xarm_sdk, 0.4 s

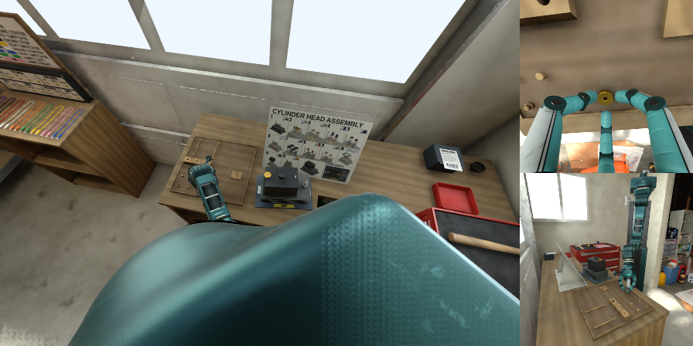R 516 -86 899, 0 0 -100, -100 -6 0, 32, tips 0 -25 152, 21 12 152, -21 12 153. Base. Head -39 61. Camera 80 -41 1711, 37 -30 -88, -63 -77 0
arm.set_servo_cartesian([516.4, -86.3, 899.4, 179.9, -0.2, -86.7])
arm.set_gripper_position(186)
arm.move_thumb(0.0, -24.7, 152.1)
arm.move_index(21.1, 12.2, 152.2)
arm.move_middle(-21.0, 12.1, 152.6)
base.move(0.0, 0.0, 0.0)
head.move(-39.4, 61.3)

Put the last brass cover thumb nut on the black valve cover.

arm.set_servo_cartesian([516.7, -86.3, 884.9, 180.0, -0.2, -86.8])
arm.set_gripper_position(187)
arm.move_index(21.5, 12.2, 152.3)
arm.move_middle(-20.5, 12.1, 152.1)
base.move(0.1, 0.0, 0.0)
